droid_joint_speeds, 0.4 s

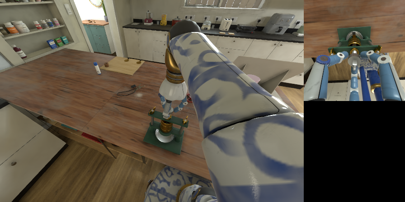R joints 27 -17 52 95 14 96 149, 287 203 234, -1 1 -100, -56 -83 0, 36, tips 0 -26 146, 22 13 146, -23 13 146. Torso joints 421. Base. Head 20 46. Camera 16 179 557, 65 24 -72, 34 -94 0

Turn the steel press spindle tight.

[-0.51, 0.17, -0.29, -0.01, -0.17, -0.03, -1.78, 0.75, 0.000, -0.003, 0.000, 0.000, 0.000, 0.000, 0.000, 0.000, 0.000, 0.000, 0.000, 0.000, 0.000, 0.00, 0.00]
